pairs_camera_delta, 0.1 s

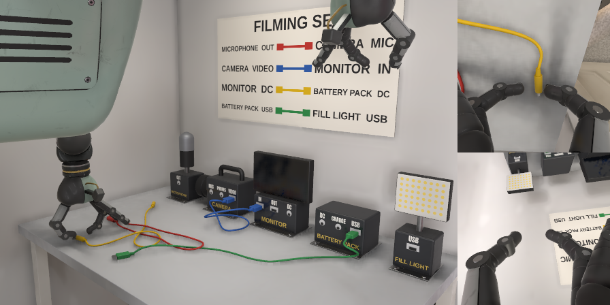R 243 -153 690, 45 61 65, -72 -18 67, 34, tips 0 -27 145, 23 100 132, 0 25 147, -23 103 129. L -343 195 991, 1 98 20, -71 15 -69, 25, tips 0 23 129, 23 -105 127, 0 -20 130, -23 -105 127. Base. Camera 395, 0 -98 -20

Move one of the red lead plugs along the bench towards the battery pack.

R: position x=+0 y=+0 z=-1 grip=+1 thumb thumb_x=+0 thumb_y=-1 thumb_z=+0 index index_x=+0 index_y=+4 index_z=-4 middle middle_x=+0 middle_y=+0 middle_z=+0 ring ring_x=+0 ring_y=+0 ring_z=-1 | L: position x=+4 y=-23 z=+11 rotation rx=-0.1 ry=-1.0 rz=-0.2 grip=+1 thumb thumb_x=+0 thumb_y=+0 thumb_z=+0 index index_x=+0 index_y=+2 index_z=+2 middle middle_x=+0 middle_y=+0 middle_z=+0 ring ring_x=+0 ring_y=+2 ring_z=+2 | base forward=+0 left=+0 turn_left=+0.0
